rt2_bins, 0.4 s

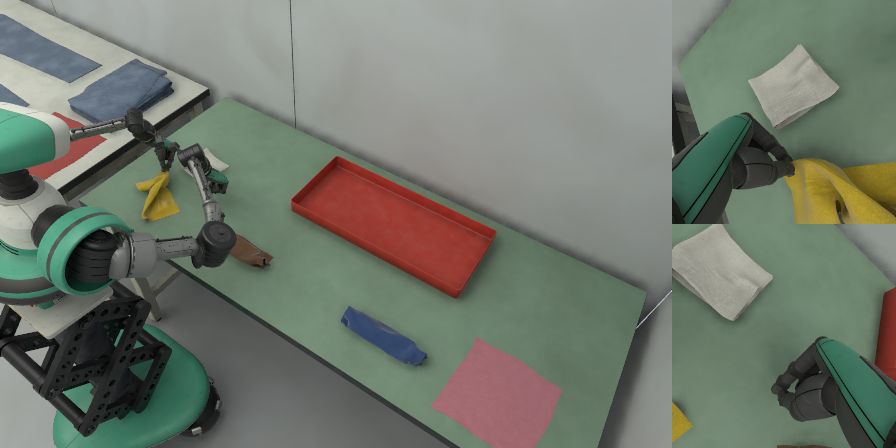R 514 -34 49, -31 2 -95, 95 -6 -31, 0, tips 9 44 122, 20 48 125, 6 43 70, -10 41 62, -21 39 56. L 522 189 47, -31 1 -95, -95 8 31, 0, tips 15 -45 125, 16 -57 127, 6 -45 63, -10 -43 56, -22 -42 51. Base. Camera -218 -1026 1274, 55 36 -76, 58 -82 3

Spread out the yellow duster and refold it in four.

0 137 128 116 128 135 128 255 128 128 128 128 128 128 128 128 129 128 128 129 128 128 128 137 127 116 128 135 128 255 128 128 128 128 128 128 128 128 128 128 128 128 128 128 128 128 128 128
